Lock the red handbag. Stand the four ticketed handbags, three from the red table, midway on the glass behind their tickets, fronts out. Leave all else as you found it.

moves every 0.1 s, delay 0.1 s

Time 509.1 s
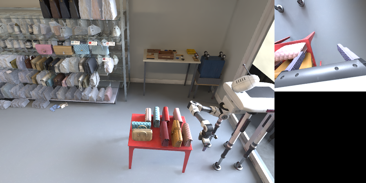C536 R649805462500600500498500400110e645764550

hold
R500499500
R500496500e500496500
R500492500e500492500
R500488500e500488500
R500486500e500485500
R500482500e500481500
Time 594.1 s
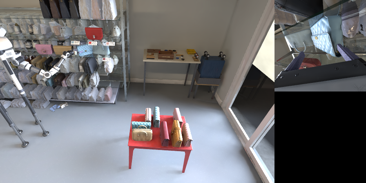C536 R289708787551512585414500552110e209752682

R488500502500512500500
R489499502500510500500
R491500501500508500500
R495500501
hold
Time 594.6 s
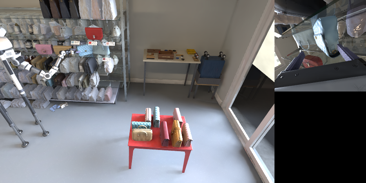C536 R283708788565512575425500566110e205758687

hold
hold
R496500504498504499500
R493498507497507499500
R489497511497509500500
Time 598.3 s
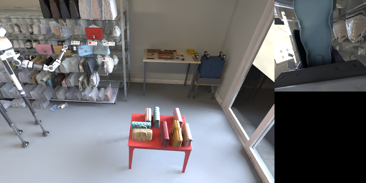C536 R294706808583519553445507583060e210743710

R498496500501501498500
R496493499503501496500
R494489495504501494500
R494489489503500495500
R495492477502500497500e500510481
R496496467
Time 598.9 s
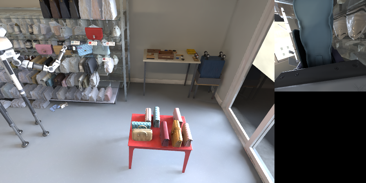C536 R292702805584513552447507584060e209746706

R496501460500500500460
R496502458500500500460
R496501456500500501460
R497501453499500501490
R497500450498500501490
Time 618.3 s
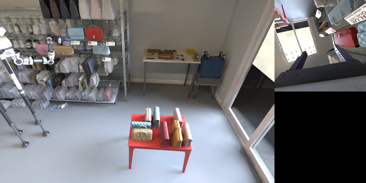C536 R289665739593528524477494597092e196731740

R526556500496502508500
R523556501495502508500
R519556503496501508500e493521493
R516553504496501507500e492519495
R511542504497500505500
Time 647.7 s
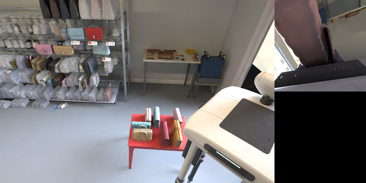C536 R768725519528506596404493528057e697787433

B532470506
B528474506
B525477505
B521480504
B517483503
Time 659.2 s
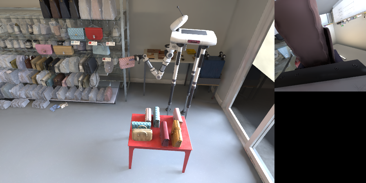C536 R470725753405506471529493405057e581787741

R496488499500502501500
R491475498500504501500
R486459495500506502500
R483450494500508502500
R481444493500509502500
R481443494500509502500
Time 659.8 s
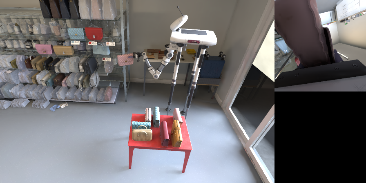C536 R464709752402506480520494402057e562779737

R480443494500509502500
R478443494500509503500e453462482
R474445494500508503500e457459482
R471448494500508502500
R468450494500508502500
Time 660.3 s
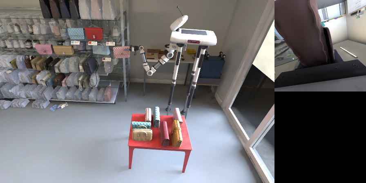C536 R452682749400504495505494400057e539759729

R467452493500508502500
R465453492500507502500
R464454491500507502500
R462456490500507502500
R462458489500507502500
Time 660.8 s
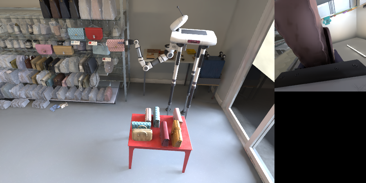C536 R434658745400502508492493401057e525737724

R462460488500507502500
R464464488500506501500
R471472490500504501500
R480481493500502501500
R489490496500501501500
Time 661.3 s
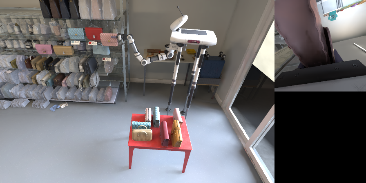C536 R417641740402501519481493402057e519717721

hold
hold
hold
hold
R502501511501499502500
R504502523501498502500
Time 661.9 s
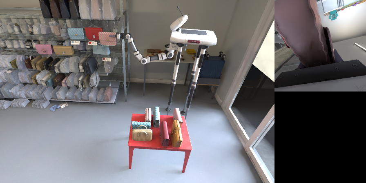C536 R415639739402501519481493402057e519716722

R503503538501498502500
R501501544501498501500
R501501547501498501500e497501522
R501501546500498501500
R501501545500498501500
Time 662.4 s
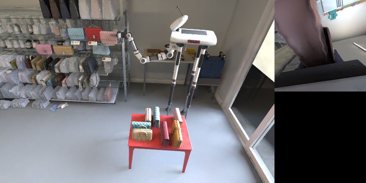C536 R416641759401500515485494401057e518718732

R500500545500498501500
R500500543500498501500
R500501541
R500501539500498501500
R500500539
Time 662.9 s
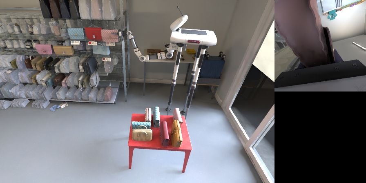C536 R416642780401499512488494401057e517716745

R500499540500498500500
R500499539
R500499539500498501500
R500501538
R500500535500499501500
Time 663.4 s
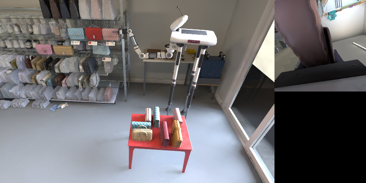C536 R416642800400499508492494401057e518712758

R501502528500499500500
R501505516
R501507506
R500506500
hold
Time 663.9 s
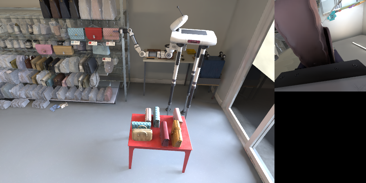C536 R416645810400500507493494400057e519711762

hold
hold
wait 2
R501498500e498497497
hold
hold
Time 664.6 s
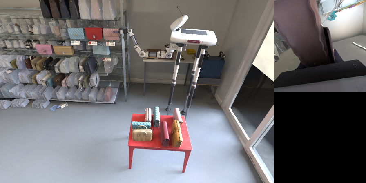C536 R416645810400500507493494400057e519711761

hold
hold
R501501500
R501503500
R500505500
R500506500
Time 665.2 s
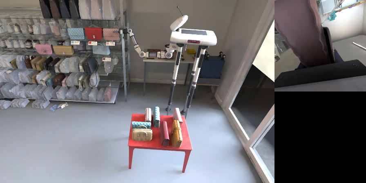C536 R417646810400500507493494400057e519712761

R500499500
hold
hold
hold
hold
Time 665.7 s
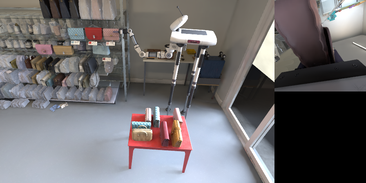C536 R417646810400500507493494400057e519711761

hold
R500500500500500501535
hold
hold
hold
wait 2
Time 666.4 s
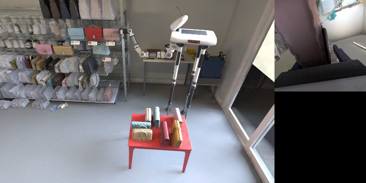C536 R417646810400499507493493400092e519712761

R504500499501499499500
R515499499501499497500
R526498499502500495500
R534497498502500493500
R538496497502500493500
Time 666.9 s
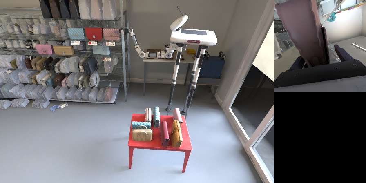C536 R424645810400504507493496400092e519713762

R539496497502500493500
R536498491502500493500
R527498478502500494500
R515498462501501496500
R504498450501502498500e495505472
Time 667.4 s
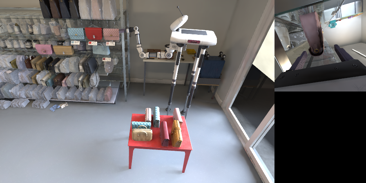C536 R441644803401514507493500400092e519716760

R498498444500502499500
R496499443500503498500
R494499444500503497500
R493499444499503495500
R493500444499504494500
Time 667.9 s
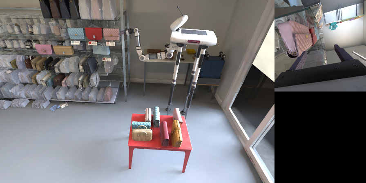C536 R439643776402518512488500401092e517717745

R493503444499505493500
R494512451499506492500
R497528467498509491500
R502543487498512492500
R506552506498512494500
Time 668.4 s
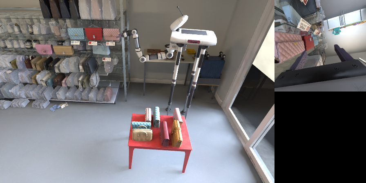C536 R436650753408531522476500403092e518720734

R509555518498511495500e511539500
R511555523498511495500e513539501
R511553522498511496500
R511551520498511497500
R510545518498510497500
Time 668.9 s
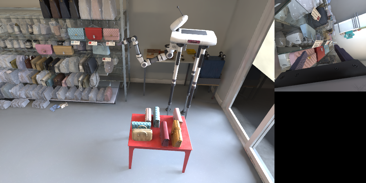C536 R441677762416539538458499409092e525740734

R508534514499508497500
R506522510499505498500
hold
R501503502500501500500
R500500500
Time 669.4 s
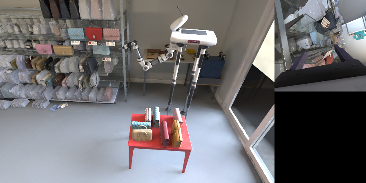C536 R445690767422542546449499414092e529747735

hold
hold
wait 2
R499500500
hold
hold
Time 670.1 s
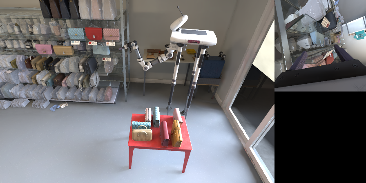C536 R444690767422542546449499414092e529747735

hold
B499500500
B492501500
B482503500
B470506501
B460508501
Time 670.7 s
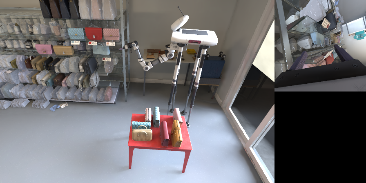C536 R450690764422542546449499414092e535747733

B451509501
B443510501
B437511502
R501499499 B432512502
B430513501
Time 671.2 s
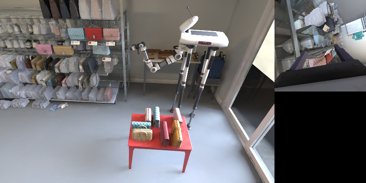C536 R476690751422542546449499414092e561747720

B429513501
B430513501
B432512502
B436511502
B442510502
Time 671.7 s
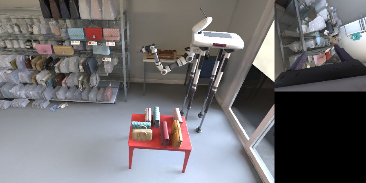C536 R509690735421542545450499414092e594747704

B450509501
B459508500
B469506500
B480504500
B491502501
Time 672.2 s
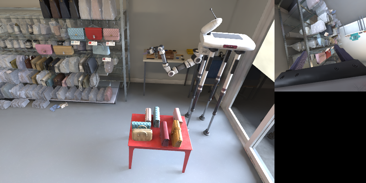C536 R527690726421542545450499413092e612747696

B496503501
B495508501
B489515501
B483522501
B478529502
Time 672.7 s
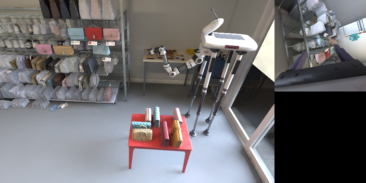C536 R529690720421542545450499413092e614747689

B474534503
B471538503
B468541503
B467543503
B467544504
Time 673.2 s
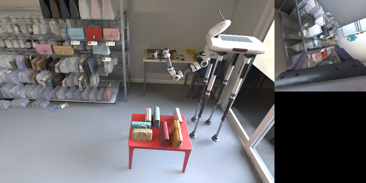C536 R539690695421542544451499413092e624747666

B467544503
B468543503
B470540503
B473536503
B476531503
